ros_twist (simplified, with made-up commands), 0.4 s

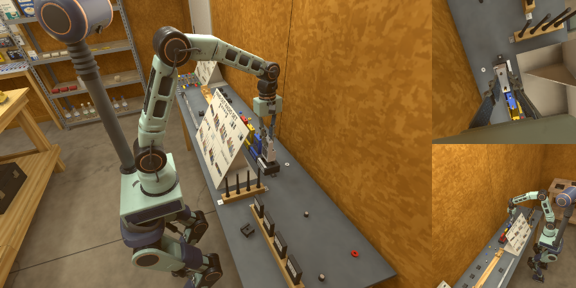R 497 13 1014, 0 -12 -99, -100 2 0, 20. Base. Camera 114 -658 1590, 18 77 -61, 95 -30 -9

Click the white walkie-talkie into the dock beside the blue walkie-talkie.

twist: {linear: {x: -0.001, y: -0.003, z: -0.013}, angular: {x: 0.01, y: -0.01, z: -0.01}}
gripper: {position: 0.000}
cmd_vel: {linear: {x: 0.000, y: 0.000}, angular: {z: 0.000}}
